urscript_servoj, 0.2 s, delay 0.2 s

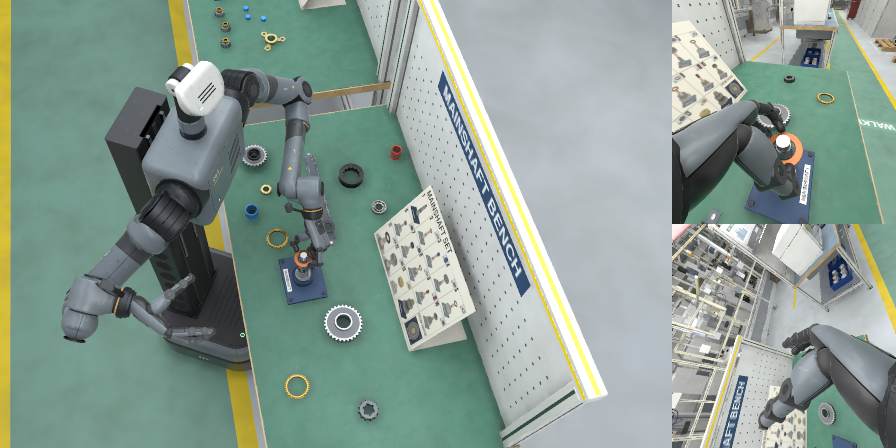R joints -35 42 93 121 -66 82 -95, 261 -448 641, 73 68 -4, 62 -68 -39, 96, tips 17 -13 122, 29 106 123, 6 107 125, -18 107 121. L joints 20 48 -66 130 26 -47 67, 364 -47 151, -31 -46 -84, -89 44 9, 32, tips 17 -14 109, 27 -79 110, 6 -45 64, -14 -43 56. Torso joints 774. Base. Camera 612 -867 1922, -9 48 -87, 95 30 6
servoj([-0.6039, 0.7360, 1.6273, 2.1170, -1.1526, 1.4235, -1.6620]) # right
rq_move(0) # right
set_thumb([0.017, -0.013, 0.122]) # right
set_index([0.029, 0.106, 0.123]) # right
set_middle([0.006, 0.107, 0.125]) # right
set_ring([-0.018, 0.107, 0.121]) # right
servoj([0.3573, 0.8392, -1.1438, 2.2646, 0.4546, -0.8237, 1.1710]) # left
rq_move(171) # left
set_thumb([0.017, -0.014, 0.109]) # left
set_index([0.027, -0.079, 0.110]) # left
set_middle([0.006, -0.045, 0.064]) # left
set_ring([-0.014, -0.043, 0.056]) # left
set_torso([0.774])
set_base([0.000, 0.000, 0.0000])

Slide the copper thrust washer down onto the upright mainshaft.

servoj([0.3309, 0.8144, -1.1830, 2.1735, 0.4070, -0.7424, 1.1568]) # left
rq_move(212) # left
set_thumb([0.018, -0.021, 0.108]) # left
set_index([0.026, -0.072, 0.108]) # left
set_ring([-0.013, -0.043, 0.056]) # left
set_base([0.000, 0.000, 0.0001])
